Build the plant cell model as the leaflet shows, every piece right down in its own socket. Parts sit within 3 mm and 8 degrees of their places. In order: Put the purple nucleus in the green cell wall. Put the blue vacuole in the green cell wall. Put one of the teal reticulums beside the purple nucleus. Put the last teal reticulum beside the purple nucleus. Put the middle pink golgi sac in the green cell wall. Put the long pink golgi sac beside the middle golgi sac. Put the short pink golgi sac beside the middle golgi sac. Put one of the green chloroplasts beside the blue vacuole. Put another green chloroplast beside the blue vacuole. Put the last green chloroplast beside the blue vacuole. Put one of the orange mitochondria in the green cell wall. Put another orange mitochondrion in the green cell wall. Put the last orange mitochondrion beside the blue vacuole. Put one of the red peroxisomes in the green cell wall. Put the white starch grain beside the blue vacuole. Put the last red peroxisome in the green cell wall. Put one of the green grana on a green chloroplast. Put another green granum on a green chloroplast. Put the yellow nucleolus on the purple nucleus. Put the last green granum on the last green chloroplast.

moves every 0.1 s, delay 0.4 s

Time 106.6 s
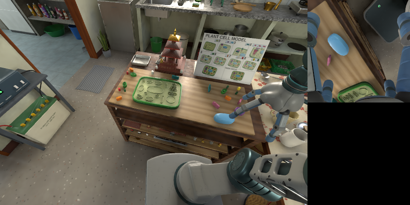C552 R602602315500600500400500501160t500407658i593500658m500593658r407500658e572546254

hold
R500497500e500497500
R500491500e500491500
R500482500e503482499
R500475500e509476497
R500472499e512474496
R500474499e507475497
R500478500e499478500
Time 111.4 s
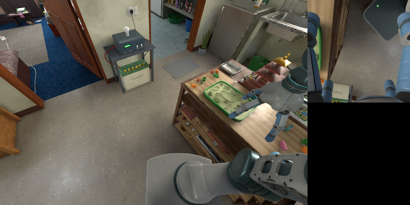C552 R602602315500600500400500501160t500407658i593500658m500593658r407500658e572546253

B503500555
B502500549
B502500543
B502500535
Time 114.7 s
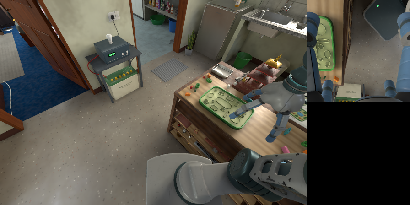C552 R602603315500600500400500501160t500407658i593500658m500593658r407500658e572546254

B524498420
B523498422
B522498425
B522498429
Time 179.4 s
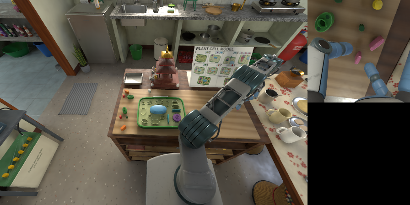C552 R651658383499600498579499438037t500472658i624500638m500528658r376500638e591582342

R501500499500500500500
R500500500
hold
hold
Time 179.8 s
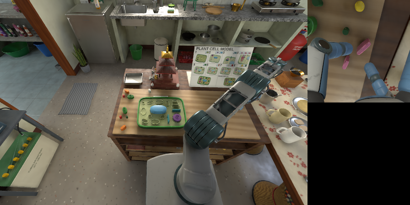C552 R656662384500600500577500436037t500472658i624500638m500528658r376500638e599587342

hold
R503505501500499500500t500506500m500494500
R506512503
R506518503500499500500t500506500
R503520502500499500500t500506500m500494500
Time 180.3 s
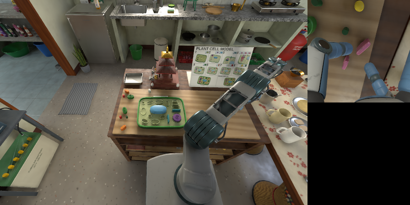C552 R656662384500600500577500436037t500472658i624500638m500528658r376500638e599587342

R501516501t500506500m500494500
R500512500t500506500m500494500
R501506499t500506500m500494500
R500502500t500506500m500494500
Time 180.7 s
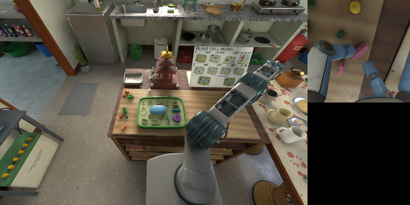C552 R658668385500600500578500437025t500479658i624500638m500523658r376500638e601591343

Rt500506500m500494500
Rt500506499m500494499
Rt500503498i499500501m500495497r501500501
Rt500503497i497500503m500494496r503500503
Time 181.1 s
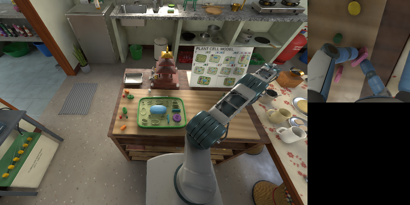C552 R658672385500600500578500437011t500486658i624500638m500516658r376500638e602593343

Ri495500504r504500504
Ri495500504r505500505
R500498500i496500504r507500505
R500489500i493500505r505500504e498497499
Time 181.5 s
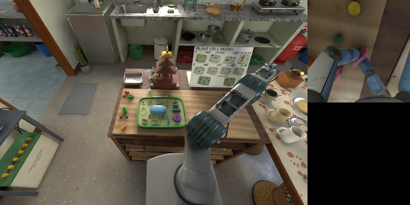C552 R658672385500600500578500437006t500489658i624500638m500514658r377500638e602593343

R497479500500498500500e495492499
R481473499500490500500i496500503r504500503e481480499
R462474498500480500500i497500502r504500503e464470498
R446484498500472500500
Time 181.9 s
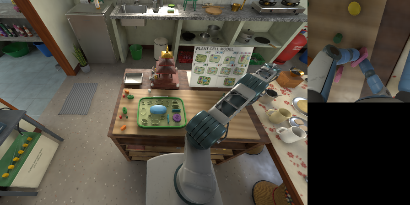C552 R658671385500600500578500437006t500488657i619500643m500514657r383500644e602593343

R438494498499467500500
R435500497499465500500
R434500497499465500500
R434499496499465500500
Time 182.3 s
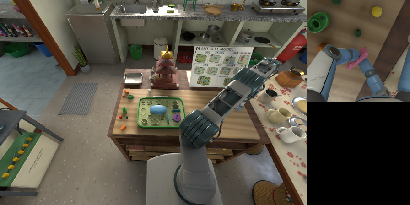C552 R648661385500600501589500454006t500488657i613500647m500514657r387500647e594585342

R435500497499465500500
R435500497499465500500e454485490
R435500497499465501500
R435499497499466501500
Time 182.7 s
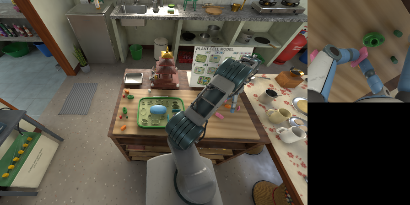C552 R621661384500600501600500503006t500488657i612500648m500514657r388500648e572573340

R436499497499466500500
R435500498499465500500
R435500498499465500500
R436500497499466501500
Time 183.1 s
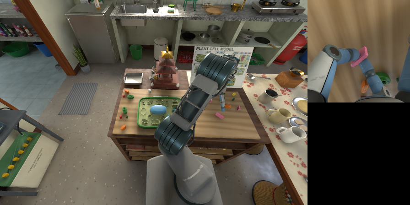C552 R593661384500600501585500553006t500488657i612500648m500514657r388500648e552565335

R437500497499466501500
R442500498500469500500
R450501498500474500500
R466505498500482501500
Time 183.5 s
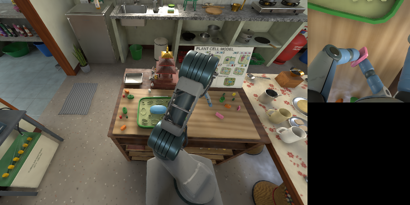C552 R566661383501600500548500588006t500488657i612500648m500514657r388500648e535559331

R482509500500490501500
R493507500
hold
hold
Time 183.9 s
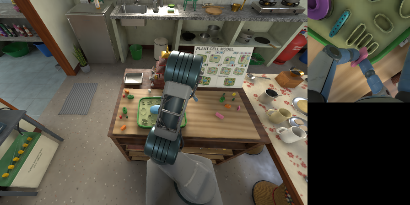C552 R542661382501600500507500600006t500488657i612500648m500514657r388500648e522556326

R501500500
hold
hold
R500502500e498504499
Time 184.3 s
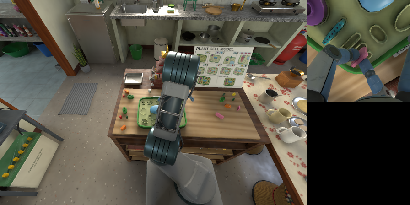C552 R539663382500600500502500600006t500488657i612500648m500514657r388500648e520556327

R501505499
R501506499
R501506500
R500506500
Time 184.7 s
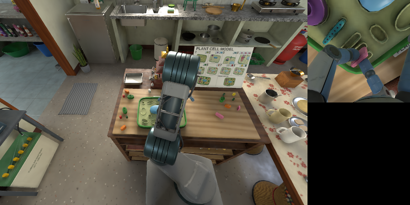C552 R540664382500600500502500600006t500488657i612500648m500514657r388500648e521556327

R500505500
R500505500
R500505500
hold
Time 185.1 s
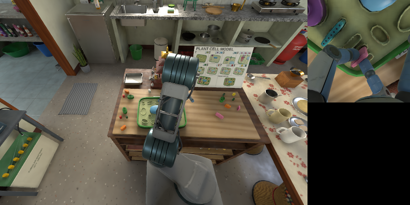C552 R540666382500600500502500600006t500488657i612500648m500514657r388500648e520558327

hold
hold
R500500500500499500500t500501500m500497499
Rt500501500m500499500
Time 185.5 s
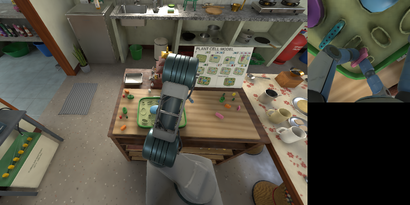C552 R540668382500600500502500600006t500488657i612500648m500514657r388500648e521559328

Rt500498500m500502500
Rt500496500m500504500
R500499500t500493499i503500498m500506499r497500498
R500496500i508500494r492500494
R500487500i510500493m500502500r491500493
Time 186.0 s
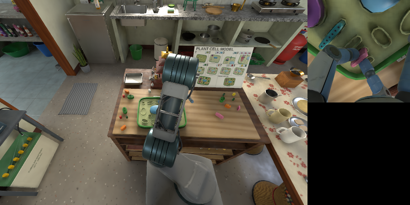C552 R540668382500600500501500600007t500488658i612500648m500514658r388500648e521559328

R500481500t500499500i509500493r492500493
R501486500r494500495
R501495500i503500497
hold
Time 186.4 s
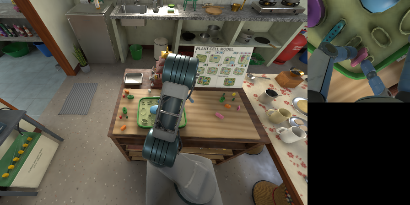C552 R540668382500600500501500600018t500482657i614500646m500519657r385500646e521559328

Rr499500499
R501500500t500494500m500506500
R508497498500498499500t500482500m500518500
R519495494500495499500t500476501m500529500
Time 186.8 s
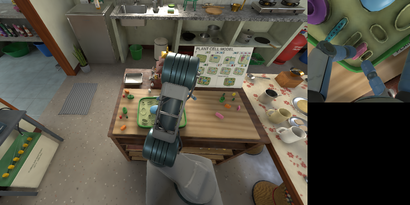C552 R540662382500600500501500600019t500481657i623500639m500519658r377500639e520556326

R536496488501489499500t500476500
R551498484501484499500
R560500481501482498500
R563500480501481498500t500498500
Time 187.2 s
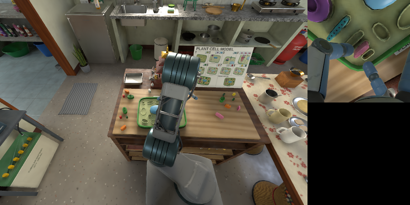C552 R542662381501600500499500600039t500470657i624500639m500529658r376500638e520556325

R563500479501481498500
R564500479501481497500
R564500479500481497500e530505499
R563500480500481497500e531506499
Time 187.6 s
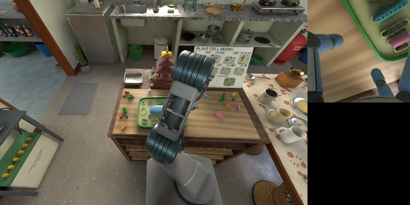C552 R563661374502600502476498597078t500451657i624500638m500548658r376500638e528554323

R558500482500482497500e530508500
R550500484500485497500
R535502489500490497500
R521504493501494498500
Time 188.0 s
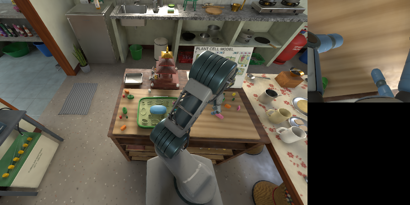C552 R591661365504600504450498586079t500451657i624500638m500549658r376500638e541555322

R509504497500497499500
R503501499
hold
hold
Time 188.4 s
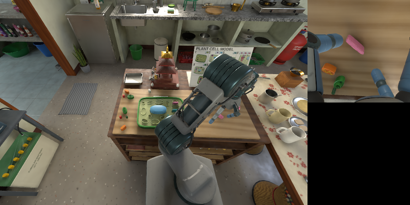C552 R609662359506600506434500575079t500451657i624500638m500549658r376500638e553558322

R500507501t500505500m500495500
R500515501
R500520501t500505500m500495500
R500520500t500505500m500494500
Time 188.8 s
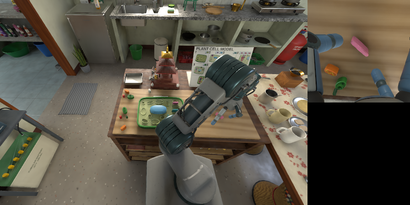C552 R611662358507600506433500574079t500451657i624500638m500549658r376500638e555558322

R500515500t500505500m500494500
R500509500t500505500m500494500
R500504500t500505500m500494500
R500502500t500505500m500494500
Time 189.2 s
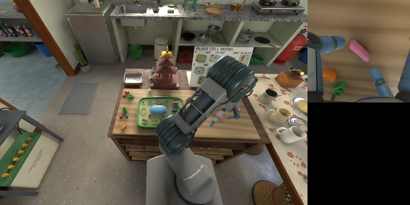C552 R611669359507600506433500574069t500456657i624500638m500544658r376500638e557560324

Rt500505500m500495500
Rt500505500m500495500
Rt500505500m500494500
Rt500502499m500496498
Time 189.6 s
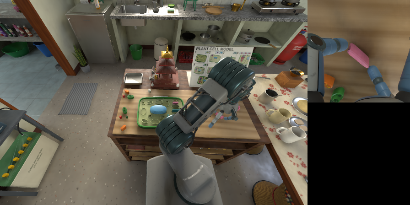C552 R611672359507600506433500574056t500462657i624500638m500537658r376500638e559562325

Rt500502499i497500502m500494498r503500503
R500500500500499500500i496500504r505500504
Ri495500505m500495498r505500505
Rt500503499i493500505r504500504
R500498500i496500503r506500504
R500490500i497500502m500496499r503500502
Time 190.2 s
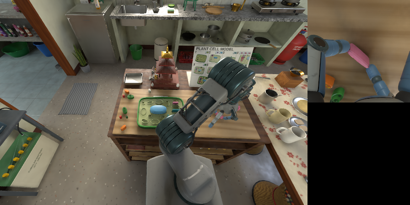C552 R611672359507600506433500574049t500466658i622500640m500533658r377500639e559562325

R497480500500502500500i496500503
R488471503500511501500r504500503
R476468506500522502500
R465477509500532503500
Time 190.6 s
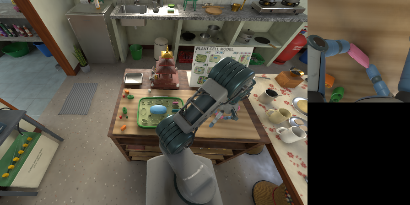C552 R611672359507600506432500573048t500466657i616500645m500533657r384500645e558562325

R458490510500539503500
R455497511499542503500
R454499511499543503500
R455500511499543502500
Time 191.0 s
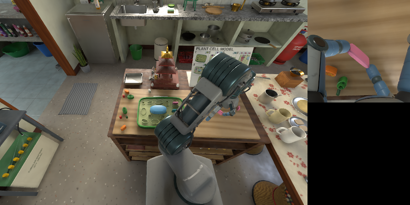C552 R604660360507600505450499587048t500466657i613500647m500534658r387500647e551557322

R456501510499542501500
R455500511499542501500
R455500511499542501500
R455500511499542501500e479503499
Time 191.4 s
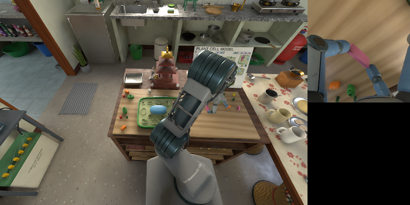C552 R585658365505600500510499600048t500466657i612500647m500534658r388500648e540554322

R455500511499543500500
R455500510498543499500
R457501510498541499500
R461503510498537499500
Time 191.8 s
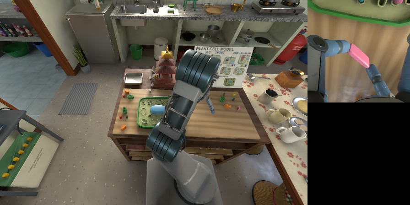C552 R566658370503600496566501575048t500466657i612500647m500534658r388500648e531554322

R467506508499531499500
R480511505499520500500
R490514502500509500500
R498510501
